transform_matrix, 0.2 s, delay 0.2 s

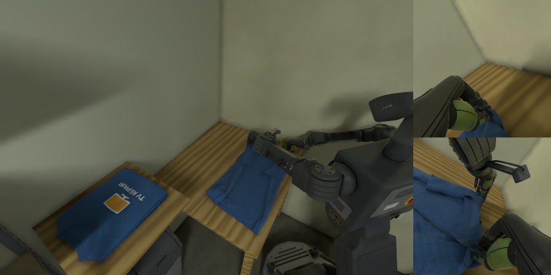R 533 -63 866, 11 20 -97, 86 48 19, 1, tips 14 37 125, 21 52 126, 4 54 126, -12 47 122, -28 49 109. L 715 89 866, 40 -5 -92, -87 -34 -36, 0, tips 14 -40 125, 22 -52 126, 5 -50 125, -13 -47 121, -28 -49 109. Base. Camera -266 685 1745, 77 -20 -60, -27 -96 -2
right matrix: -0.502 0.858 0.105 0.533 0.856 0.475 0.204 -0.063 0.125 0.193 -0.973 0.866; gripper: 0.001; thumb: 0.014 0.037 0.125; index: 0.021 0.052 0.126; middle: 0.004 0.054 0.126; ring: -0.012 0.047 0.122; little: -0.028 0.049 0.109
left matrix: 0.294 -0.869 0.397 0.715 -0.939 -0.340 -0.049 0.089 0.178 -0.359 -0.916 0.866; gripper: 0.000; thumb: 0.014 -0.040 0.125; index: 0.022 -0.052 0.126; middle: 0.005 -0.050 0.125; ring: -0.013 -0.047 0.121; little: -0.028 -0.049 0.109
base: 0.000 0.000 0.000

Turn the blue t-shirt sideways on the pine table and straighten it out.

right matrix: -0.489 0.868 0.085 0.545 0.864 0.469 0.182 -0.079 0.118 0.162 -0.980 0.847; gripper: 0.000; thumb: 0.018 0.071 0.109; index: 0.019 0.032 0.117; middle: 0.005 0.044 0.121; ring: -0.012 0.048 0.122; little: -0.028 0.050 0.109
left matrix: 0.275 -0.878 0.393 0.728 -0.947 -0.318 -0.050 0.074 0.169 -0.358 -0.918 0.847; thumb: 0.019 -0.073 0.109; index: 0.019 -0.032 0.117; middle: 0.005 -0.042 0.121
base: 0.000 0.000 -0.001
